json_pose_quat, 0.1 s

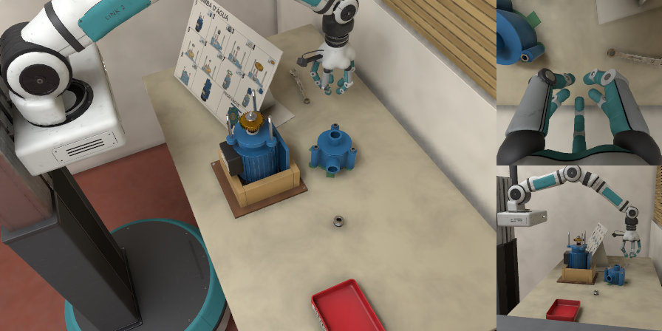R 739 30 123, 0 0 -100, 81 59 0, 33, tips 0 -25 147, 24 -8 146, 15 20 146, -14 20 147, -24 -8 147. Base. Camera 230 -786 973, 17 60 -78, 93 -37 -8
{"arm": {"position": [0.739, 0.030, 0.123], "rotation": [0.000, 0.451, 0.892, 0.001], "gripper": 0.033, "thumb": [0.000, -0.025, 0.147], "index": [0.024, -0.008, 0.146], "middle": [0.015, 0.020, 0.146], "ring": [-0.014, 0.020, 0.147], "little": [-0.024, -0.008, 0.147]}, "base": [0.000, 0.000, 0.000]}

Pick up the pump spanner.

{"arm": {"position": [0.737, 0.033, 0.121], "rotation": [0.000, 0.459, 0.888, 0.001], "middle": [0.015, 0.020, 0.147], "little": [-0.023, -0.008, 0.147]}}
